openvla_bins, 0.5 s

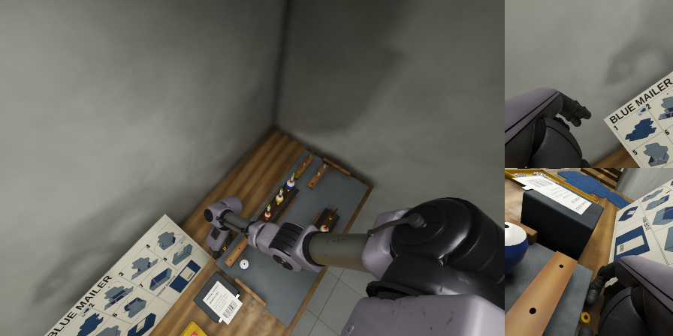R -114 327 944, 14 56 82, -68 66 -34, 13, tips 16 27 109, 23 66 110, 5 44 74, -11 40 66, -27 38 60. L -434 444 428, 0 50 87, 81 51 -29, 96, tips 15 12 123, 26 -105 124, 5 -106 125, -16 -106 122, -40 -102 103. Base. Head -54 60. Camera 987, 0 -50 -87

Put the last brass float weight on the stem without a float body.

128 132 134 128 128 128 31 128 130 128 128 127 128 128 128 128 128 128 128 128 128 128 128 128 128 128 128 128 255 128 128 128 128 128 128 128 128 128 128 128 128 128 128 128 128 128 128 128 128
